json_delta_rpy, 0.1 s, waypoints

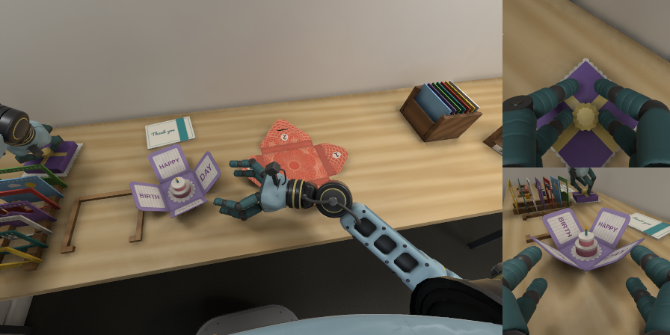R 404 -23 81, 44 86 -24, 89 -45 0, 84, tips 19 -50 131, 19 50 131, -19 50 131, -19 -50 131. L 647 457 54, 50 34 -80, 56 -83 -1, 13, tips 19 15 130, 19 -15 130, -19 -20 132, -19 19 132. Base. Head -11 54. Camera 124 -14 543, 57 -12 -81, -20 -98 0

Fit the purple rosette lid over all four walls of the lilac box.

{"right": {"position": {"x": 0.2, "y": 0.1, "z": 0.9}, "rotation": {"roll": -0.5, "pitch": 0.3, "yaw": 0.2}, "thumb": {"thumb_x": 0.0, "thumb_y": 0.1, "thumb_z": 0.7}, "index": {"index_x": 0.0, "index_y": -0.6, "index_z": 0.5}, "middle": {"middle_x": 0.0, "middle_y": -0.3, "middle_z": 0.6}, "ring": {"ring_x": 0.0, "ring_y": -0.3, "ring_z": 0.5}}, "left": {"position": {"x": -0.9, "y": -2.6, "z": 61.5}, "rotation": {"roll": 0.0, "pitch": -0.1, "yaw": 0.0}, "grip": 0.00, "thumb": {"thumb_x": 0.0, "thumb_y": -5.8, "thumb_z": -2.4}, "index": {"index_x": 0.0, "index_y": 8.5, "index_z": -3.3}, "middle": {"middle_x": 0.0, "middle_y": 13.7, "middle_z": -4.8}, "ring": {"ring_x": 0.0, "ring_y": -13.8, "ring_z": -4.9}}, "base": {"forward": 0.1, "left": 0.1, "turn_left": 0.0}, "head": {"pan": -0.3, "tilt": 0.0}}
